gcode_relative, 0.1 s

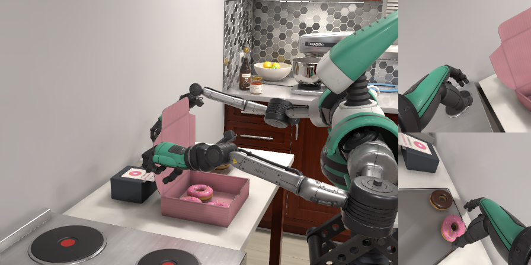R 687 -342 84, 6 5 -100, 87 48 8, 92, tips 15 -6 125, 23 101 125, 6 100 125, -10 40 66, -21 40 59. L 562 288 212, 47 -34 -81, -82 17 -55, 34, tips 15 -22 125, 24 -71 126, 6 -71 125, -10 -40 66, -22 -39 60. Base. Camera 272 1388 681, 16 -94 -30, -99 -17 0

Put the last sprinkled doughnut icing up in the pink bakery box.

T2 G91 G1 X0.0 Y0.0 Z0.0 A0.0 B0.0 C0.0 S33.9
